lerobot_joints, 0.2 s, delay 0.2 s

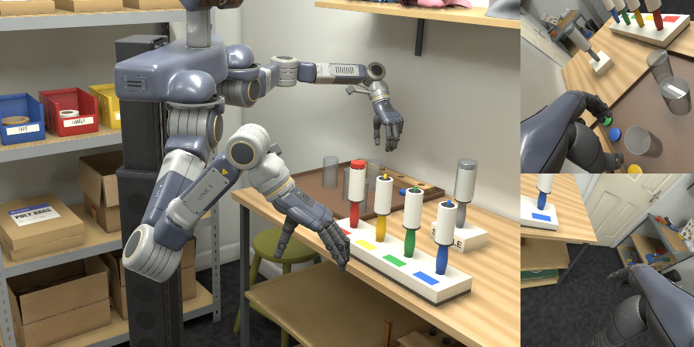R joints 92 52 -46 114 65 -102 -6, 363 -435 217, 0 0 -100, 100 0 0, 96, tips 15 -12 123, 21 106 124, 4 106 125, -13 107 122, -28 104 102. L joints 70 90 -94 49 129 -81 -82, 501 485 163, 0 0 -100, -55 84 0, 54, tips 14 -12 124, 23 -81 125, 7 -81 125, -10 -40 66, -22 -39 59. Torso joints 586. Base. Camera 454 -1413 731, -18 92 -34, 98 19 1
{"right_j1.pos": 92.3, "right_j2.pos": 52.5, "right_j3.pos": -45.7, "right_j4.pos": 113.5, "right_j5.pos": 64.6, "right_j6.pos": -101.9, "right_j7.pos": -5.8, "right_grip.pos": 100, "right_thumb_x.pos": 14.9, "right_thumb_y.pos": -12.0, "right_thumb_z.pos": 123.1, "right_index_x.pos": 21.1, "right_index_y.pos": 105.6, "right_index_z.pos": 124.2, "right_middle_x.pos": 3.9, "right_middle_y.pos": 106.3, "right_middle_z.pos": 125.3, "right_ring_x.pos": -12.5, "right_ring_y.pos": 106.7, "right_ring_z.pos": 121.6, "right_little_x.pos": -28.1, "right_little_y.pos": 104.4, "right_little_z.pos": 102.2, "left_j1.pos": 70.0, "left_j2.pos": 89.7, "left_j3.pos": -93.6, "left_j4.pos": 48.7, "left_j5.pos": 129.0, "left_j6.pos": -80.8, "left_j7.pos": -82.2, "left_grip.pos": 56, "left_thumb_x.pos": 14.5, "left_thumb_y.pos": -12.2, "left_thumb_z.pos": 124.1, "left_index_x.pos": 23.3, "left_index_y.pos": -81.3, "left_index_z.pos": 125.1, "left_middle_x.pos": 6.7, "left_middle_y.pos": -80.8, "left_middle_z.pos": 125.5, "left_ring_x.pos": -9.8, "left_ring_y.pos": -40.2, "left_ring_z.pos": 65.9, "left_little_x.pos": -21.6, "left_little_y.pos": -38.8, "left_little_z.pos": 59.4, "t1.pos": 586.4, "forward.pos": 0.0, "left.pos": 0.0, "turn_left.pos": 0.0}

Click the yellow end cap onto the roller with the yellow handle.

{"right_j1.pos": 92.2, "right_j2.pos": 52.6, "right_j3.pos": -45.7, "right_j4.pos": 113.5, "right_j5.pos": 64.7, "right_j6.pos": -102.0, "right_j7.pos": -5.7, "right_grip.pos": 100, "right_thumb_x.pos": 14.9, "right_thumb_y.pos": -12.0, "right_thumb_z.pos": 123.1, "right_index_x.pos": 21.1, "right_index_y.pos": 105.6, "right_index_z.pos": 124.2, "right_middle_x.pos": 3.9, "right_middle_y.pos": 106.3, "right_middle_z.pos": 125.3, "right_ring_x.pos": -12.6, "right_ring_y.pos": 106.7, "right_ring_z.pos": 121.6, "right_little_x.pos": -28.2, "right_little_y.pos": 104.3, "right_little_z.pos": 102.2, "left_j1.pos": 65.0, "left_j2.pos": 82.1, "left_j3.pos": -92.6, "left_j4.pos": 30.4, "left_j5.pos": 125.9, "left_j6.pos": -78.3, "left_j7.pos": -88.2, "left_grip.pos": 57, "left_thumb_x.pos": 14.5, "left_thumb_y.pos": -12.3, "left_thumb_z.pos": 124.1, "left_index_x.pos": 23.3, "left_index_y.pos": -81.2, "left_index_z.pos": 125.2, "left_middle_x.pos": 6.7, "left_middle_y.pos": -80.8, "left_middle_z.pos": 125.5, "left_ring_x.pos": -9.9, "left_ring_y.pos": -40.2, "left_ring_z.pos": 65.9, "left_little_x.pos": -21.4, "left_little_y.pos": -38.8, "left_little_z.pos": 59.5, "t1.pos": 585.2, "forward.pos": -0.2, "left.pos": 0.0, "turn_left.pos": 0.0}
